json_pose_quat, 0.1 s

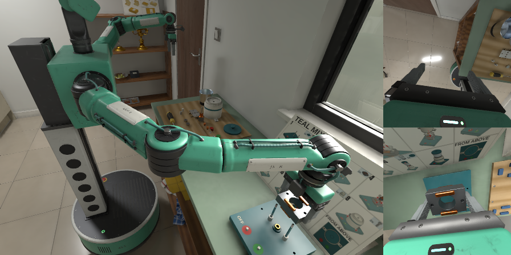R 601 -737 140, -1 1 -100, 0 -100 -1, 84. L 553 456 314, 0 0 -100, 0 -100 0, 110. Base. Camera 183 -943 647, 30 77 -57, 94 -35 3
{"right": {"position": [0.601, -0.737, 0.140], "rotation": [0.006, -1.000, -0.002, 0.005], "gripper": 0.084}, "left": {"position": [0.553, 0.456, 0.314], "rotation": [0.000, -1.000, 0.000, 0.001], "gripper": 0.110}, "base": [0.000, 0.000, 0.000]}

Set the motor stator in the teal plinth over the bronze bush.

{"right": {"position": [0.599, -0.737, 0.142], "gripper": 0.078}, "left": {"position": [0.553, 0.457, 0.314], "rotation": [0.000, -1.000, 0.000, 0.000]}}
